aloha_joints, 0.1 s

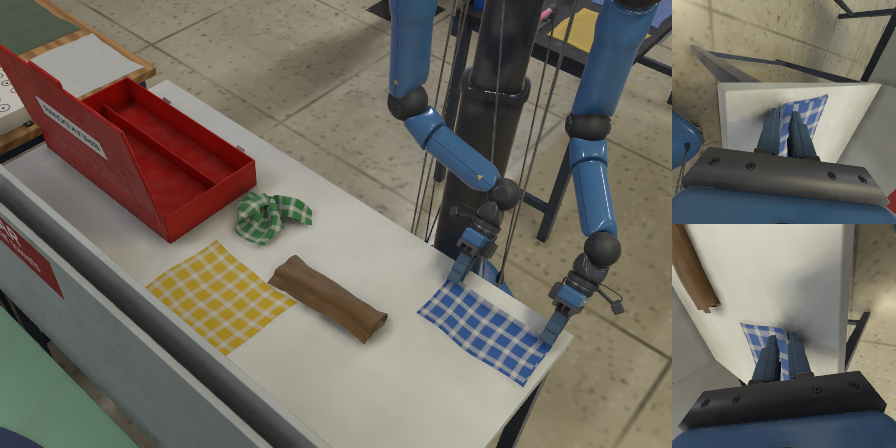R joints -57 -4 84 -41 -80 4, 377 -24 21, 56 -32 -77, -66 38 -64, 16. L joints 9 -7 86 31 -51 -142, 501 191 22, 56 -32 -77, 67 -38 64, 16. Torso joints 828. Base. Camera 1484 -110 1305, -68 -13 -72, -21 98 3
[0.153, -0.119, 1.509, 0.540, -0.886, -2.480, 0.17, -0.989, -0.077, 1.462, -0.709, -1.390, 0.075, 0.17, 0.828, 0.000, 0.000, 0.000]

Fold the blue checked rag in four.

[0.158, -0.129, 1.530, 0.539, -0.897, -2.479, 0.17, -0.999, -0.080, 1.478, -0.707, -1.406, 0.074, 0.17, 0.828, 0.000, 0.000, 0.000]
